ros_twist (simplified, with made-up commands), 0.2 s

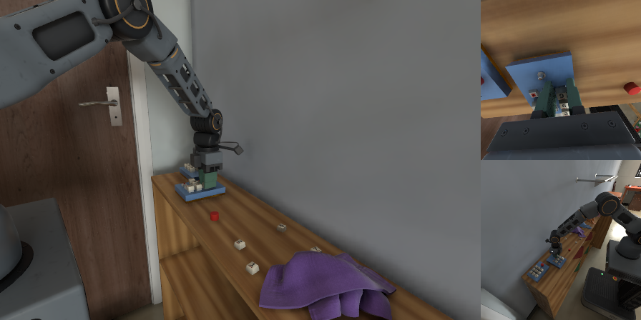R 548 199 44, 0 0 -100, -14 -99 0, 21. Base. Camera 163 -386 318, 64 72 -28, 75 -66 2

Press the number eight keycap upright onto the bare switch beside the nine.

twist: {linear: {x: 0.000, y: -0.005, z: 0.056}, angular: {x: 0.00, y: 0.00, z: 0.00}}
gripper: {position: 0.021}
cmd_vel: {linear: {x: 0.000, y: 0.000}, angular: {z: 0.00}}
